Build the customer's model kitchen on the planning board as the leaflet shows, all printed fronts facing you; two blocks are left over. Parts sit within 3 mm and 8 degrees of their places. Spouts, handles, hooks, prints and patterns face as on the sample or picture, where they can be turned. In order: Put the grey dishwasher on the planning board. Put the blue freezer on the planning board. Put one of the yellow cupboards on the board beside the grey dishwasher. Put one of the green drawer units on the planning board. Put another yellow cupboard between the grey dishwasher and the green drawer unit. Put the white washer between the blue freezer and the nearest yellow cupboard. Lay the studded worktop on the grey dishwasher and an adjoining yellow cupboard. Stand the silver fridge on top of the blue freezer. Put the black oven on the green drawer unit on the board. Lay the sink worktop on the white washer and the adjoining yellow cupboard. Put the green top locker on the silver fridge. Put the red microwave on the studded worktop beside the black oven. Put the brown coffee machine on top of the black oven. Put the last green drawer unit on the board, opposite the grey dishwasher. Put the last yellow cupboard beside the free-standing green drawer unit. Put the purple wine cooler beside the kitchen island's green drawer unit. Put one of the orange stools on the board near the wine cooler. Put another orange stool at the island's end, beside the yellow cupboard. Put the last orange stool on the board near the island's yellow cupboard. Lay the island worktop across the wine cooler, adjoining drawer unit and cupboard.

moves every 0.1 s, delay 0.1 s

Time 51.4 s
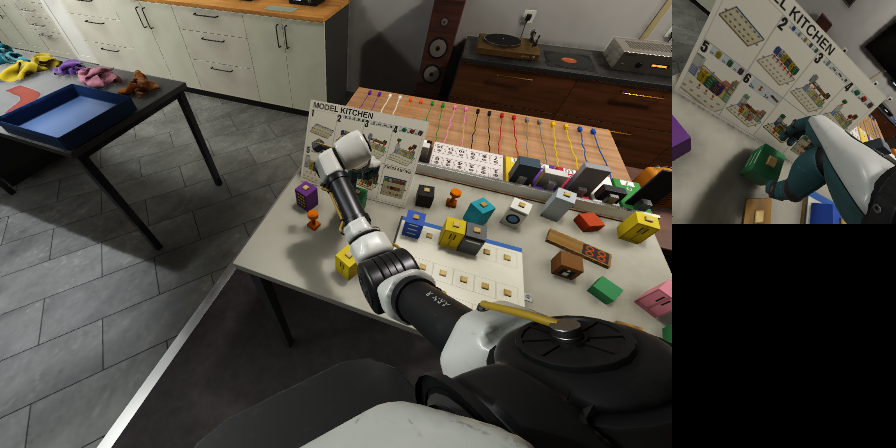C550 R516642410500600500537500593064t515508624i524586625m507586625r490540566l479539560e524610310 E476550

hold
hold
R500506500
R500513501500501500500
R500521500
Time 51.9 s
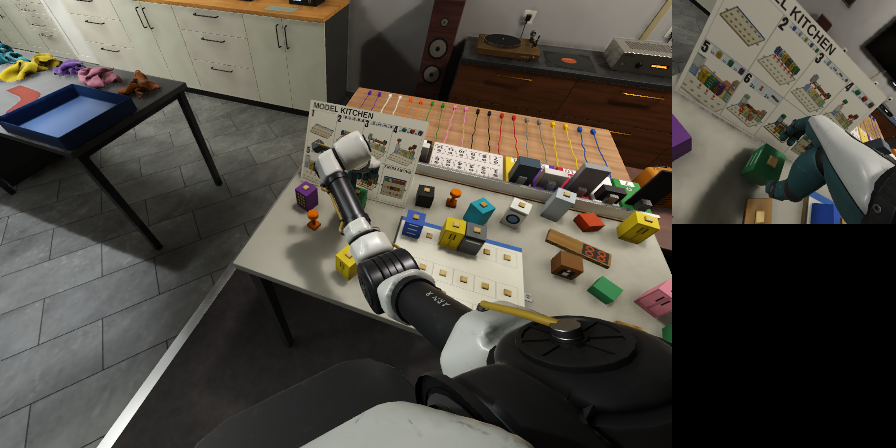C550 R516644411500600500538500593064t515508624i524586625m507586625r490540566l479539560e524609311 E476550

R500525499
R500526498
R500522498
R499514499t500508500i499496500m500497500r500500499l500500499
R499507499t500504500i500496500r499500500l501500500
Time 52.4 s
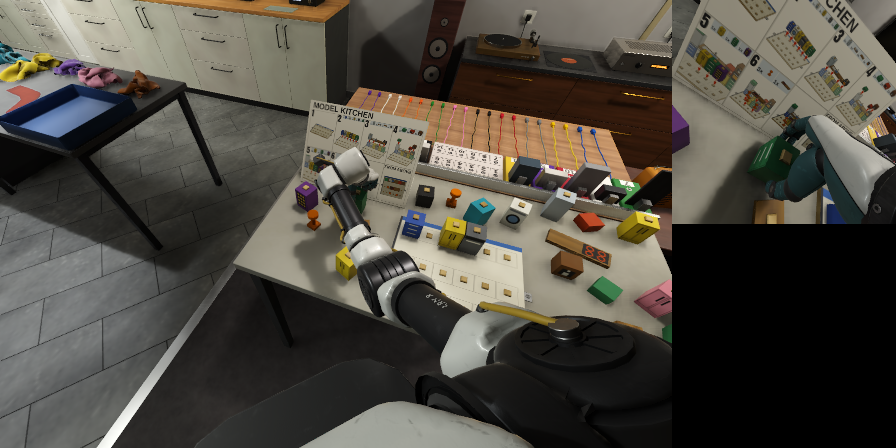C550 R516655411500600499538501592063t515508624i524586625m507586625r490540566l479539560e524610310 E476550

Rt500510500i499494500m500495500r500500499l500500499
Rt500499500i500499500m499500500r500500501l500500501
Rt500504500i500495500m500495500
Rt500498500i501500500
hold
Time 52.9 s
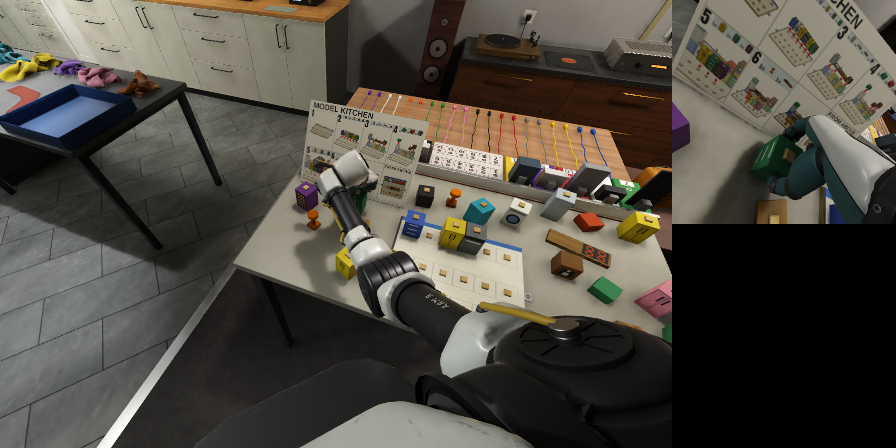C550 R516656411500600500538500592051t515514625i524580625m506581625r490540566l478539560e524610310 E476550

Rt500505500i500497500m500499500
Rt501519497i499491499m500494499r500500497l501500498
Rt502531493i498485498m499488497
Rt503533491i498484497m499485496r500500497l501500497
Rt503533491i498481497m499482496r500500497l501500497
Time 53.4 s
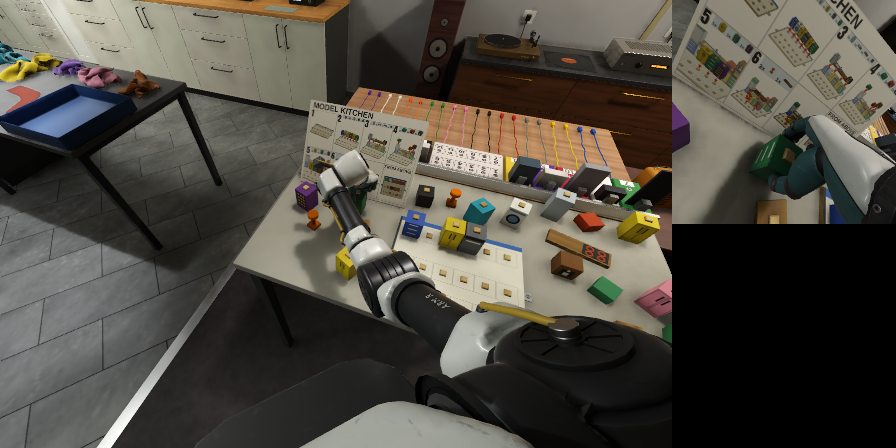C550 R516656411500600500538500592047t515517624i524579625m506579625r490540564l479539558e524610310 E476550

Rm500482495r500500497
Rr500500497l501500498
Rm500484495r500500497l500500498
hold
R500497499500499500500r500501497l500500498
R500491499500497500500
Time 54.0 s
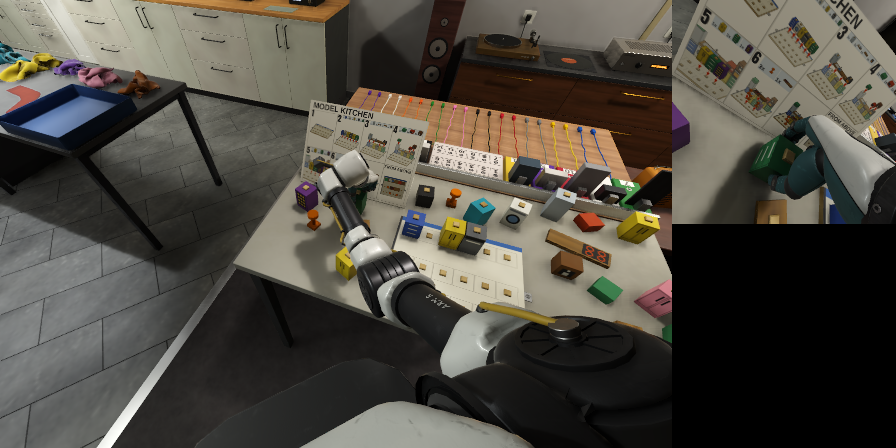C550 R516656411500600500538500592047t515516625i523578626m506578625r490540559l479539554e524611309 E476550

R500478499501493500500
R499464499501487500500r499501499l500501499
R500453499500480500500
R500450499500474500500
R500455499500471500500t502534490r500501499l500501499
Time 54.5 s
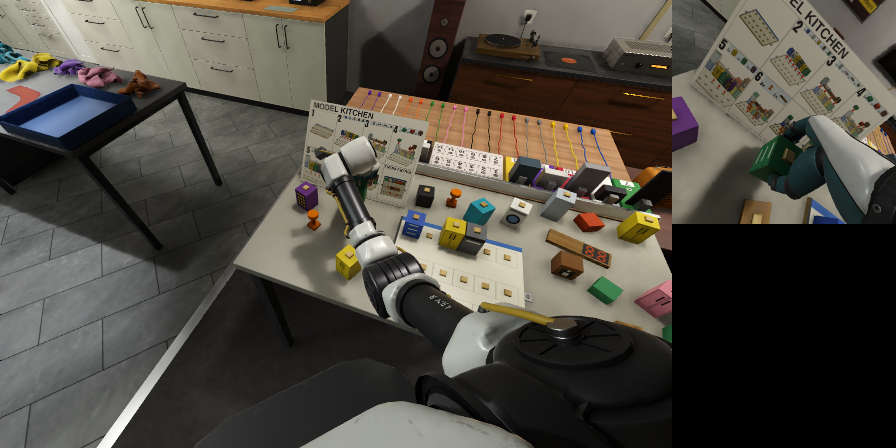C550 R516640411500600500517500599047t515516625i523578626m506578625r490541557l479540552e529611311 E476550

R499465499500469500500
R499477499500471500500
R499490499500475500500
R500497499500480500500
R500499499500486500500
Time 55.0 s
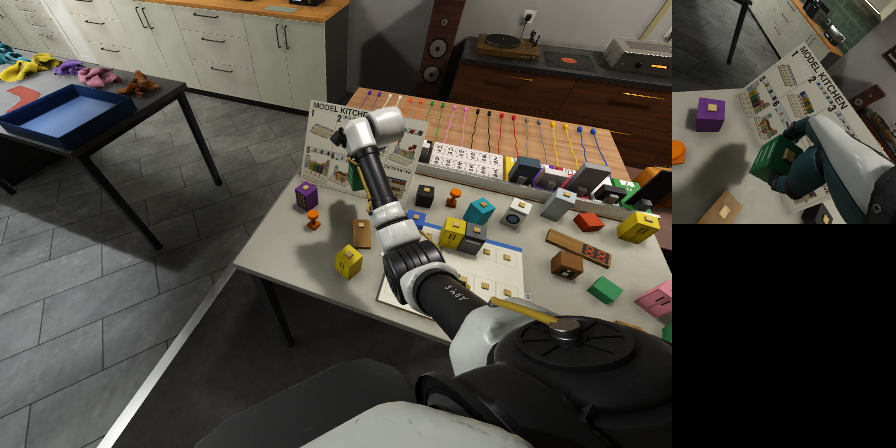C550 R516628411500600500469500595047t515517624i523578626m506578625r490542556l478541551e537607315 E476550

R500499499500492500500
hold
hold
hold
B499499500
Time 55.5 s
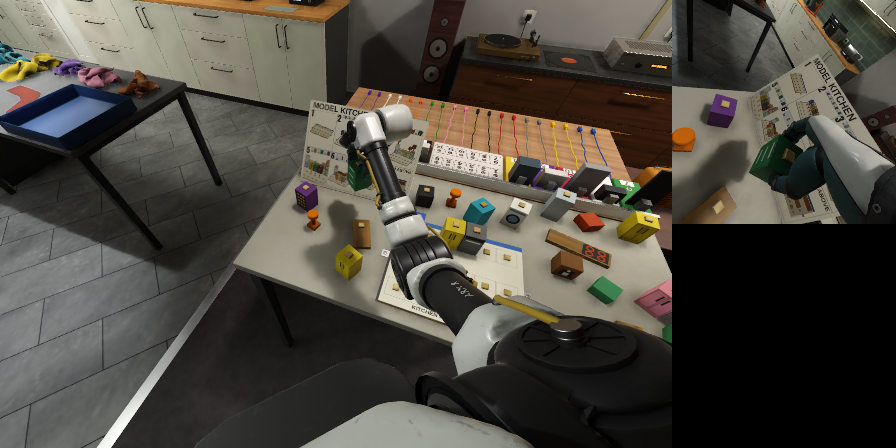C550 R516628411500600500459500591047t515517624i523578626m506578625r490542556l478541551e539607316 E476550

B498497500
B495493500
B493490500
B490486499
B487483499
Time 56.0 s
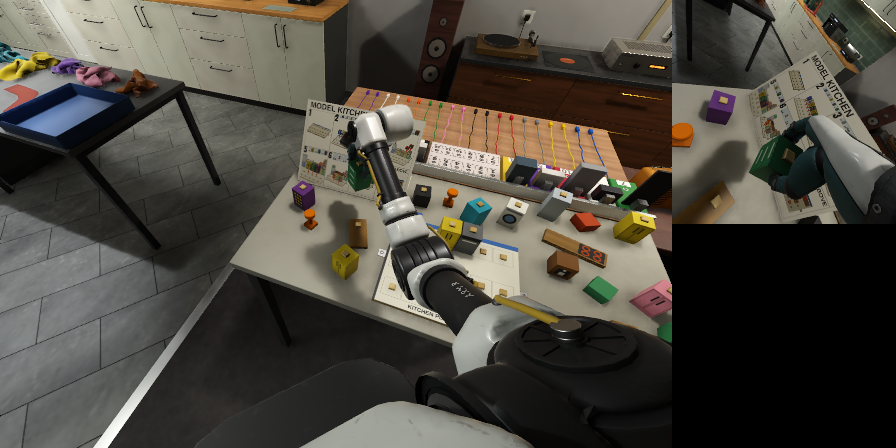C550 R516628411500600500459500591047t515517624i523578626m506578625r490542556l478541551e539607316 E476550

B485479499
B483477500
B481474499
B479471499
B477468499
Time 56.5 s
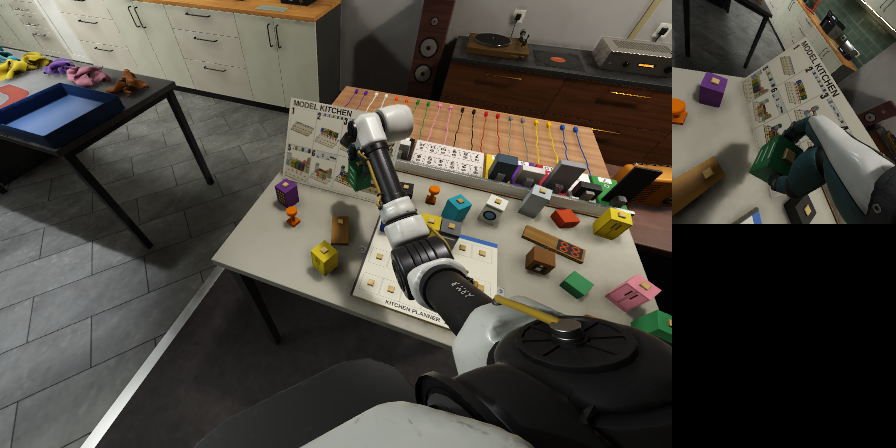C550 R516628411500600500459500591047t515517624i523578626m506578625r490542556l478541551e538607316 E476550

B476467499
B475465499
B473463499
B472463499
B471461499
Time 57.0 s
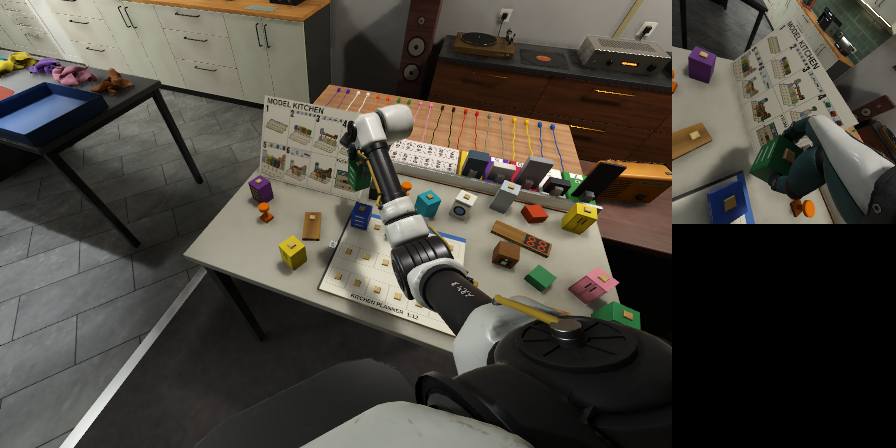C550 R516628411500600500459500591047t515517624i523578626m506578625r490542556l478541551e537607316 E476550

B472461499
B471460499
B471460498
B472461498
B473462499
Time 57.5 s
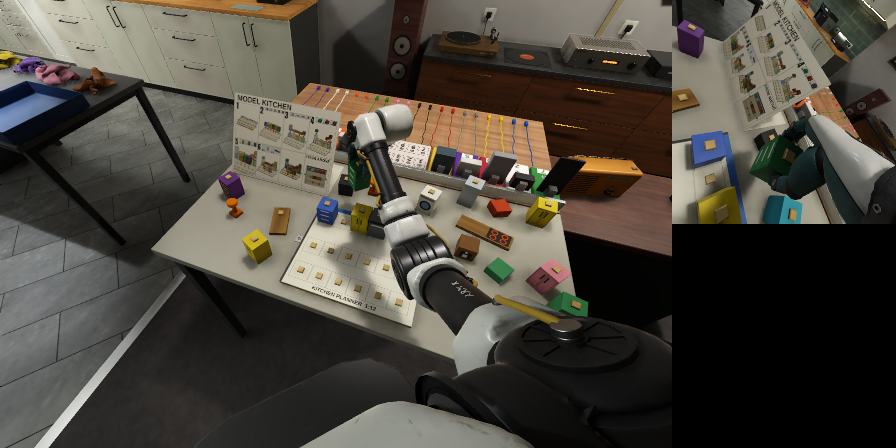C550 R516628411500600500459500591047t515517624i523578626m506578625r490542556l478541551e539607316 E476550

B473463499
B474464499
B475466499
B476467499
B477469499
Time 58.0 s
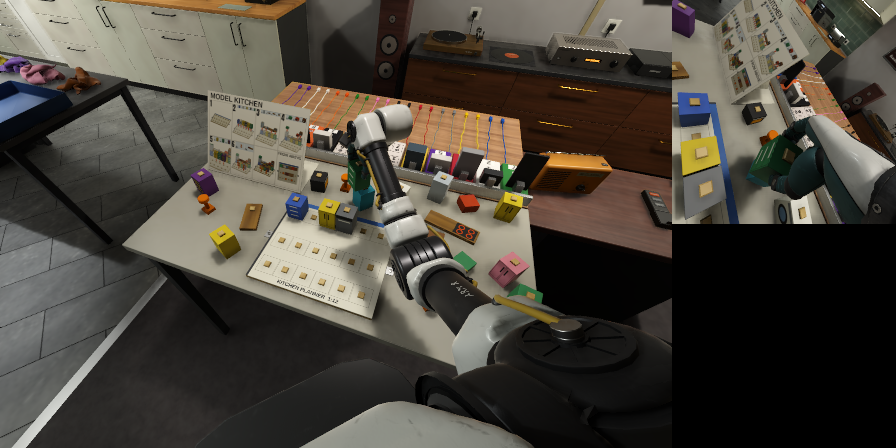C550 R516628411500600500459500591047t515517624i523578626m506578625r490542556l478541551e539607316 E476550

B480472499
B482475499
B484478499
B486482500
B488484500
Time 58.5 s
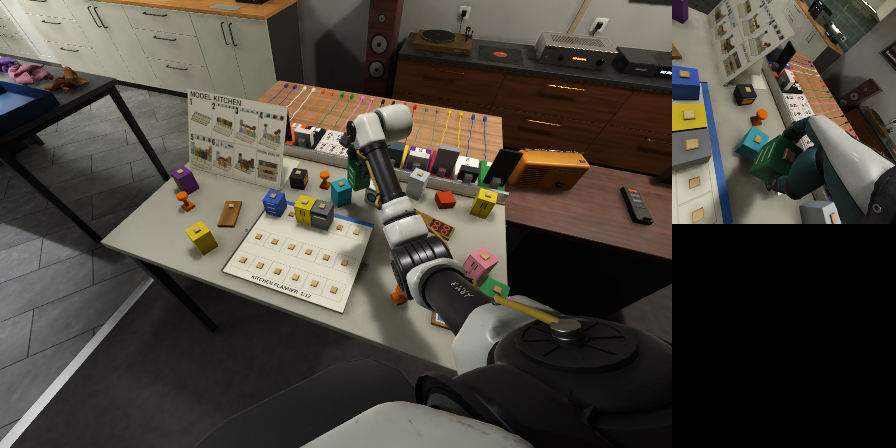C550 R515628411500600500459500591047t515517624i523578626m506578625r490542556l478541551e537607316 E476550

Ri499483496m499483495r500501499l500501499 B491487500
B494491500
B496495500
hold
hold
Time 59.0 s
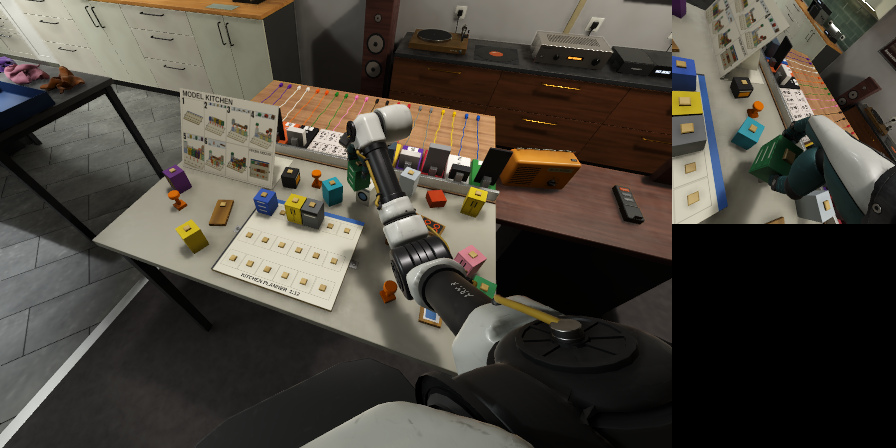C550 R515628411500600500459500591047t515516624i524578625m506578625r490543555l478542550e538607316 E476550

hold
hold
hold
hold
hold
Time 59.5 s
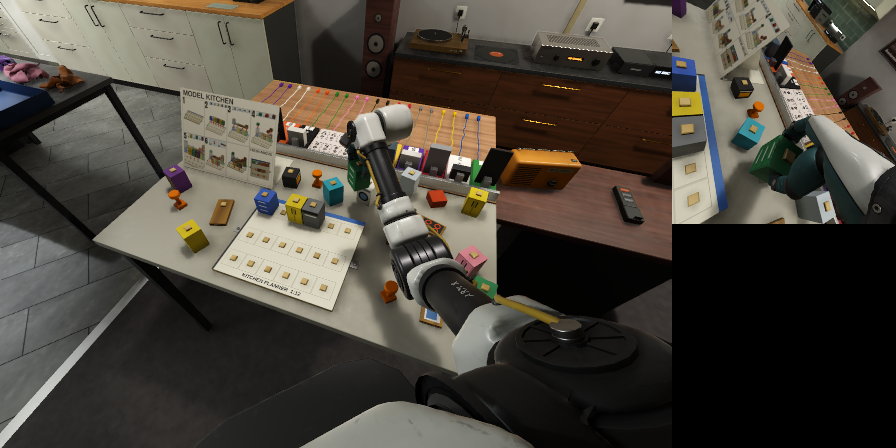C550 R516628411500600500459500591047t515516624i524578625m506578625r490543555l478542550e539607316 E476550

hold
R498500496500498500500
R497499493500494500500
R496499487500489500500
R495499481500485500500
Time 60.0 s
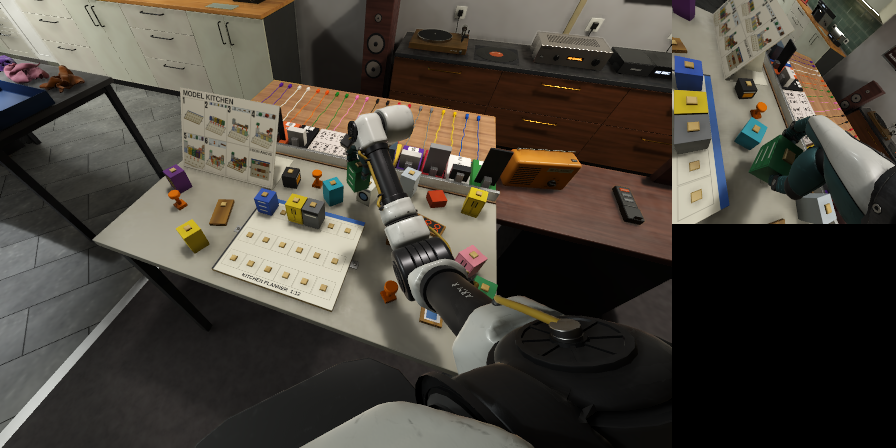C550 R515628409500600500454500589047t515516624i524578625m506578625r490543555l478542550e540607315 E476550

R493500475500480500500
R491501471500475500500
R490505469500473500500
R490512470500474500500
R490523471500474500500
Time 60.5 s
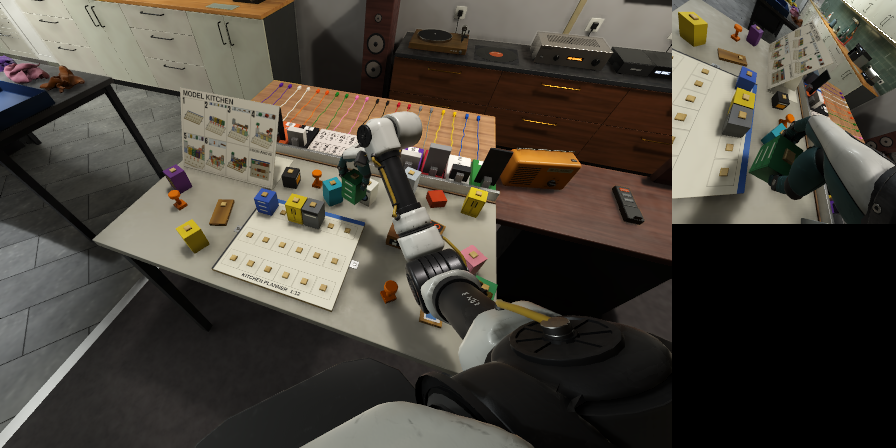C550 R511629397501600500424500565047t515516624i524578625m506578625r490543555l478542550e546611311 E476550

R492533472499476500500
R493538477499480501500
R494537483499485501500
R496529489500491500500
R498519493500495500500
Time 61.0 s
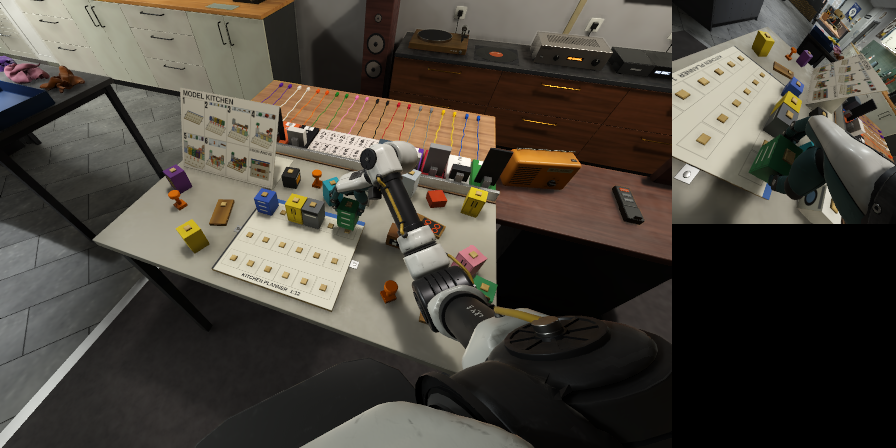C550 R508647385500600500406500534047t515516624i524578625m506578625r490543555l478542550e549616304 E476550

R499508497
R499503499
hold
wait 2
R499502499
R500504499
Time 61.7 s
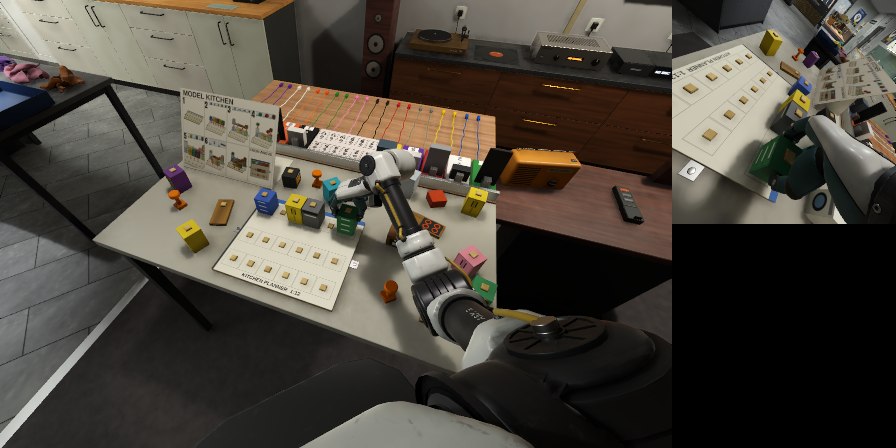C550 R508649385500600500405500532047t515516624i524578625m506578625r490543555l478542550e549617304 E476550

R500506499
R500507499
R499507499
R499506499
R499504499
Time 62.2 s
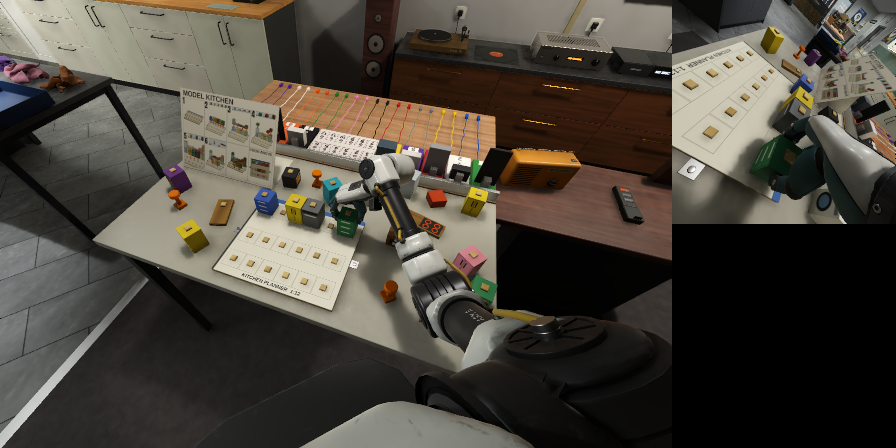C550 R508653385500600500405500532047t515516624i524578625m506578625r490543555l478542550e549617303 E476550

hold
hold
Rt501517497i500491499m500491498
R500501499t501500500i500499500m500499500
R500500499t500498500i500502500m500502500
R500499499t500497500i500505500m500504500
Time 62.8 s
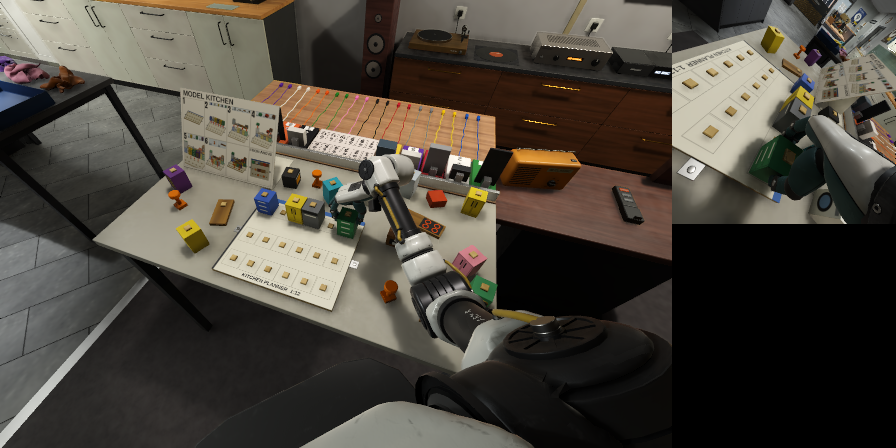C550 R508653385500600500405500532048t515515624i524578625m506578625r490543555l478542550e549617304 E476550

R500494499t500491500i500509500m500509500r500499502l500499501
R499487499m500508500r500498506l501498505
R500476500501501500500t500496500i500502500m500503500r500499504l501499504
R502469500m500499500r500497504l501499506
R510472502500505500500t500502500r500499505
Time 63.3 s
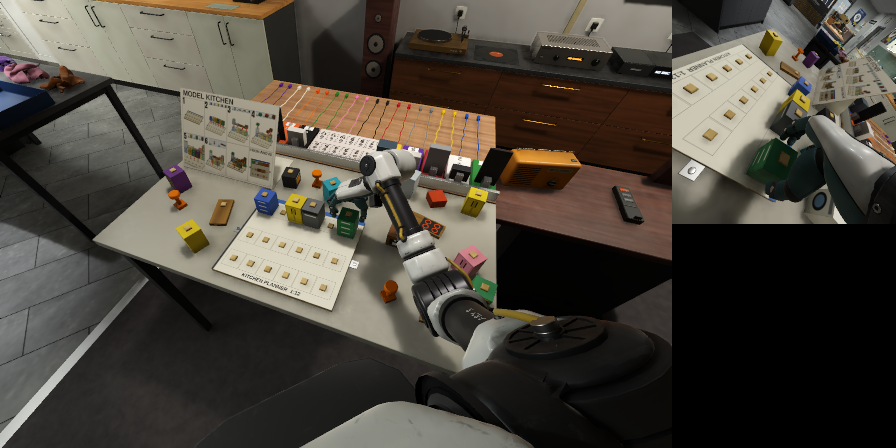C550 R508647385500600500405500532066t515506625i524587625m506587625r490541560l478540554e550616304 E476550

R519481504500509500500l500499504
R531492507500515500500r500501503
R542498509500520500500r500500502
R550501511500524500500
R553502512500525500500
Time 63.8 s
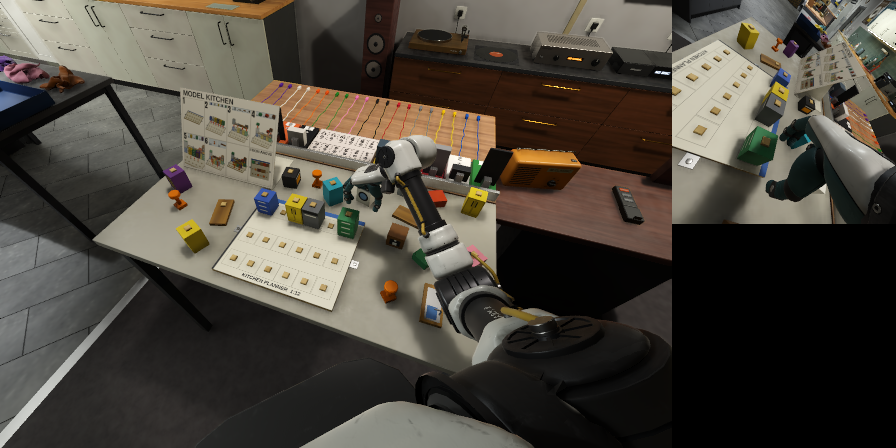C550 R520639388500600500414500550063t515508625i524585625m506586625r490540565l478539559e561614304 E476550

R554502512500526500500
R553503512500526500500
R554503512500526500500
R554503512501526499500
R554502512501526499500
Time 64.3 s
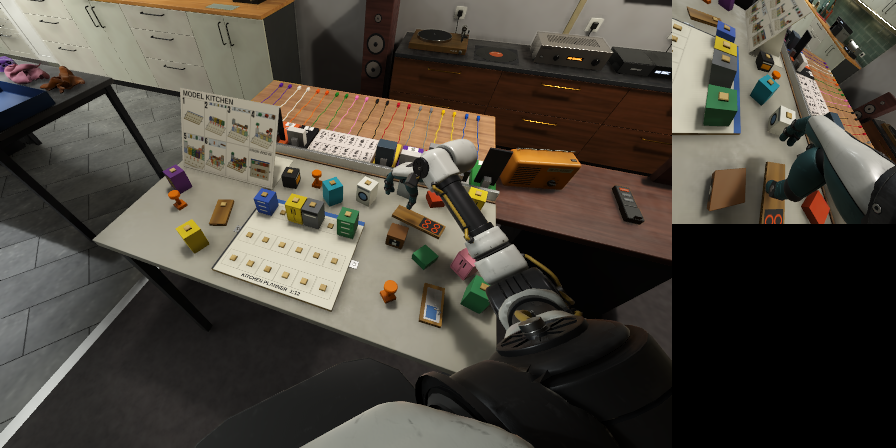C550 R548640395500600500445500583063t515508625i524585625m506586625r490540566l478539559e581607300 E476550

R553502513500526499500
R553503513500526500500
R554503513500526500500
R554503512500526499500
R553502512500526499500
